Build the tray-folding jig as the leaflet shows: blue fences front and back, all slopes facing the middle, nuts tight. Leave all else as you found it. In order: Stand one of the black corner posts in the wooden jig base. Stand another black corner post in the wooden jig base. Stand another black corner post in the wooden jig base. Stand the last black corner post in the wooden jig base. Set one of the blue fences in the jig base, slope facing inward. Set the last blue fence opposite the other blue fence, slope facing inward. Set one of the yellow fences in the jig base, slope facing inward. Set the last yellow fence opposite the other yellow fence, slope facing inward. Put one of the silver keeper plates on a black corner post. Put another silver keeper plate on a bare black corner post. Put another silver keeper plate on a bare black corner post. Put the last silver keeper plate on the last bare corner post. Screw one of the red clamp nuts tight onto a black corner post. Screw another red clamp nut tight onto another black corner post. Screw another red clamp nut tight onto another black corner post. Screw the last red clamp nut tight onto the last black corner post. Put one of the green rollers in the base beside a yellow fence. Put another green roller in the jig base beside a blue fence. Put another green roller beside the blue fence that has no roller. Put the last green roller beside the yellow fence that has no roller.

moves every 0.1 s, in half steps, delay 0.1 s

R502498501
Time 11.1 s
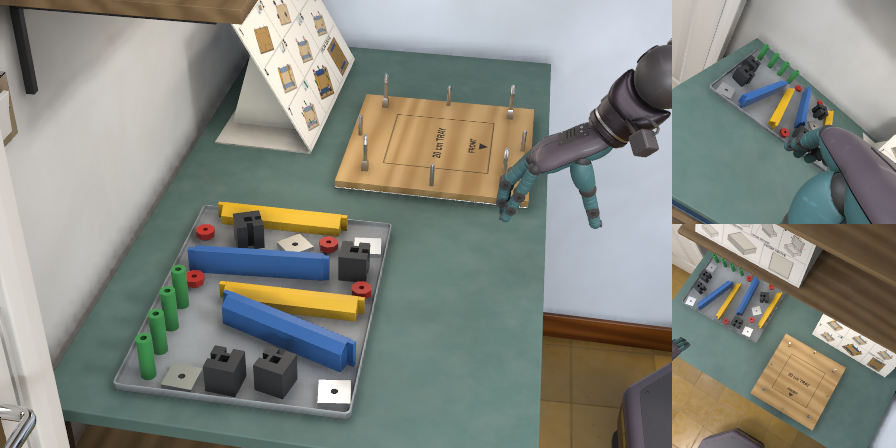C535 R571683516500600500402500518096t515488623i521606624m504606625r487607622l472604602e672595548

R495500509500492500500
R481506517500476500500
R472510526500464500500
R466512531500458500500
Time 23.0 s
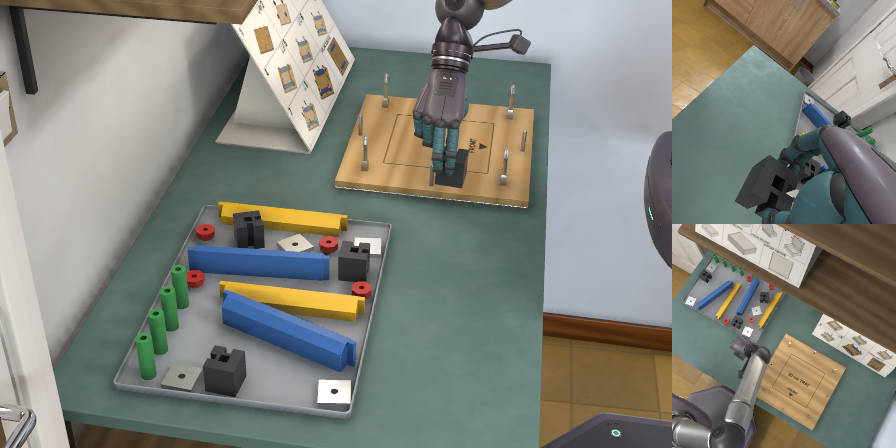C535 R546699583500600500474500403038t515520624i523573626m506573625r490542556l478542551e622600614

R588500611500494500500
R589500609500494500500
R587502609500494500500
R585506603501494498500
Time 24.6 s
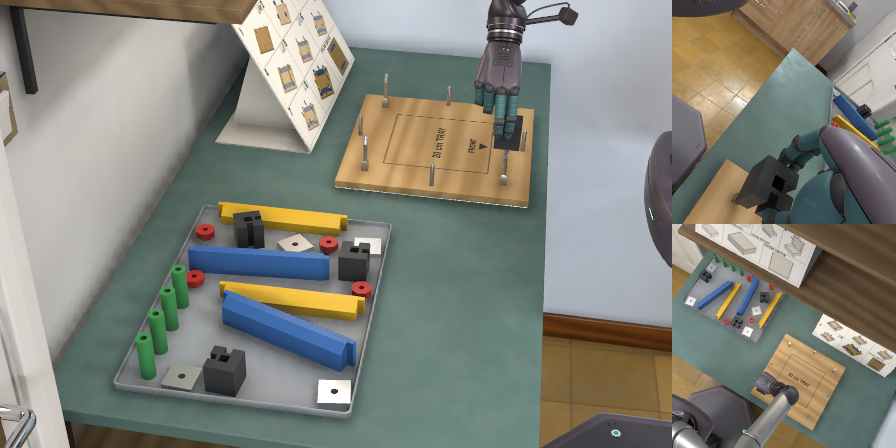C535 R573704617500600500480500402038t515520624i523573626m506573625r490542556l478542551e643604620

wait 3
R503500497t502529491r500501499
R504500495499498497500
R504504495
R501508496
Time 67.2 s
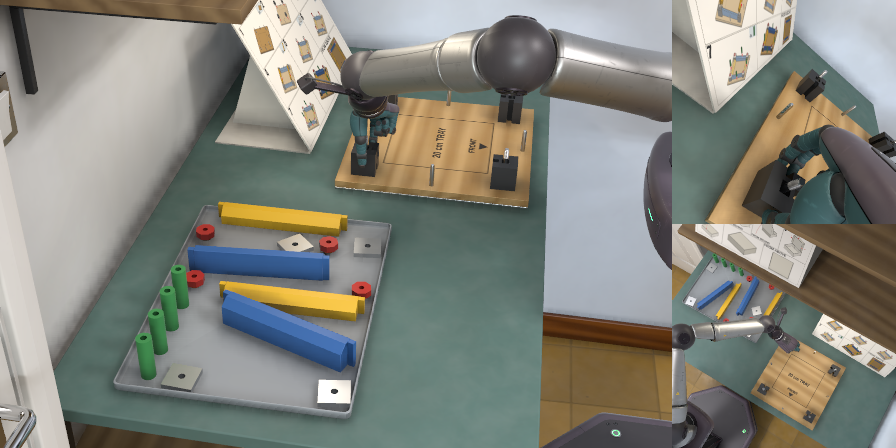C535 R513724628500600500520500598040t515518624i524573626m506573625r490543556l478541551e558634536

Rt500492500i500510500m500510500r500499502l500499502
R502498501i500509500m500509500r500497503l500499504
Rt500496500i500506500m500505500r500498506l500499503
Ri500501500r500499504l501499505
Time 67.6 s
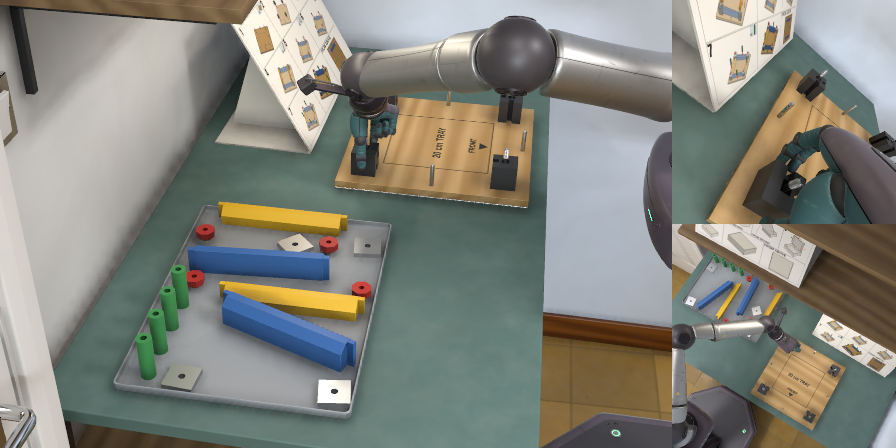C535 R513725628500600500520500598055t515511624i524581626m507582625r490542558l478541553e558635536

Rt500501500
Rr500500502l501499504
R502488501r500500502l500500502
R502474501r500500502l500500502
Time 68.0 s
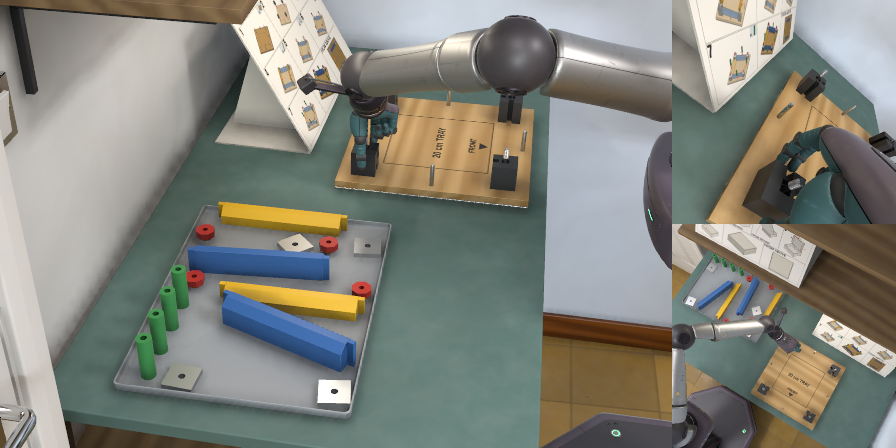C535 R513724628500600500520500598057t515511624i524583626m506583625r490540562l479539558e558634536

R504452501r500500502l500500501
R504432501r500500502
R502422501r500500502
R502426501
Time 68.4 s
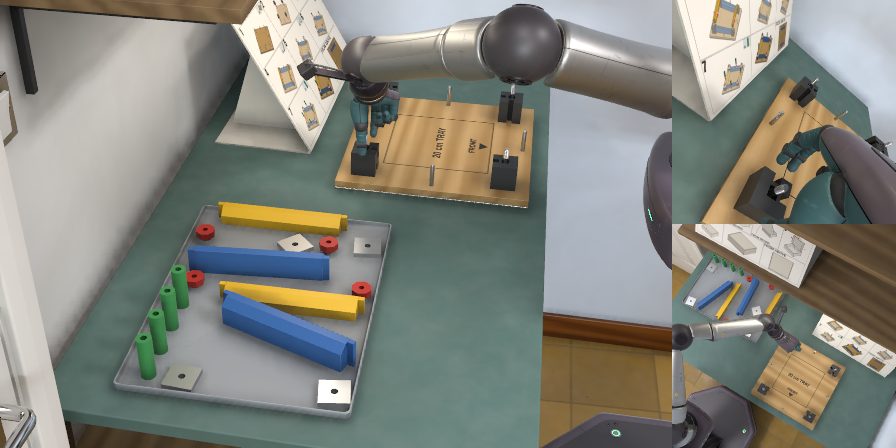C535 R514716628500600500520500598056t515511624i524583626m506583625r490540565l478539559e560630535

R502444501
hold
R502486501
hold
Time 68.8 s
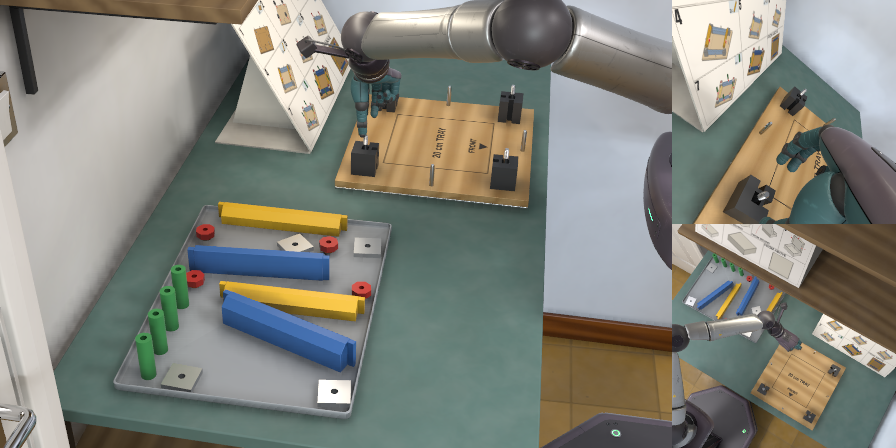C535 R514708628500600500520500598056t515511624i524583626m506583625r490540566l479539559e562625535

hold
hold
hold
B500508500
B500522500
